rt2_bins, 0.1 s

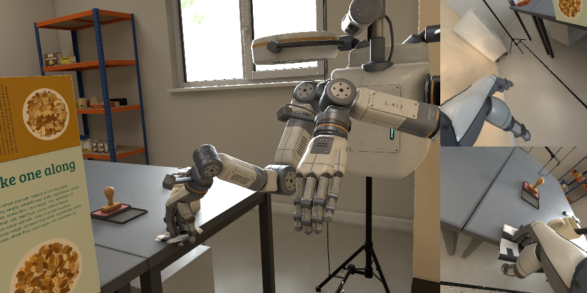R 454 -387 756, 0 3 -100, -21 -98 -3, 56, tips 15 11 125, 20 82 125, 4 82 125, -12 83 121, -28 85 109. L 531 -16 891, 0 0 -100, -100 0 0, 96, tips 15 12 123, 21 -106 124, 4 -106 125, -13 -107 122, -28 -104 102. Camera 1153 202 1136, -82 -54 -17, -54 84 -7

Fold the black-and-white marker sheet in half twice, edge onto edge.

0 128 128 128 128 128 126 107 128 128 128 128 128 128 128 128 128 128 128 128 128 128 128 128 128 128 128 128 128 0 128 128 128 128 128 128 128 128 128 128 128 128 128 128 128
